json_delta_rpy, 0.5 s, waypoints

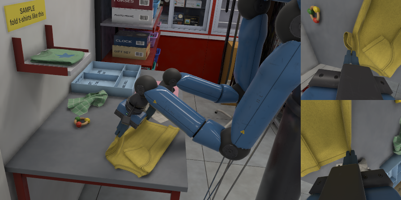R 436 -188 864, 39 -13 -91, 86 -29 41, 3. L 520 33 906, 39 -13 -91, -86 29 -41, 4. Base. Camera 367 850 1443, 6 -90 -43, -99 -9 7

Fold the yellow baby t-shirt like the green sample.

{"right": {"position": {"x": -10.3, "y": 3.0, "z": -2.0}, "rotation": {"roll": -2.2, "pitch": -6.4, "yaw": 0.1}, "grip": 0.00}, "left": {"position": {"x": -31.3, "y": 12.1, "z": -5.0}, "rotation": {"roll": -2.0, "pitch": -6.1, "yaw": 0.0}, "grip": 0.07}}
